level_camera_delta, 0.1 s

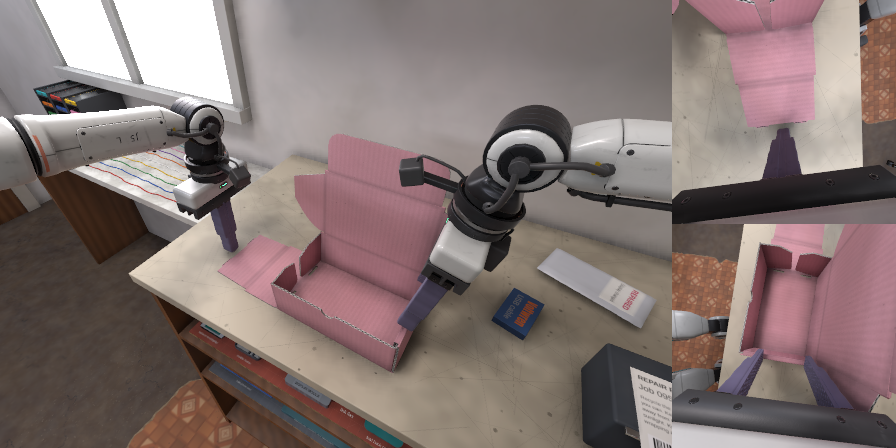R 120 384 289, -18 98 11, 49 -1 87, 75. L -215 455 477, -2 100 1, -50 0 -87, 0. Base. Camera 472, 0 64 76, 100 0 0

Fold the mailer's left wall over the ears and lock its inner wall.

R501517499499500499500 L501502502500500500501 B500500500
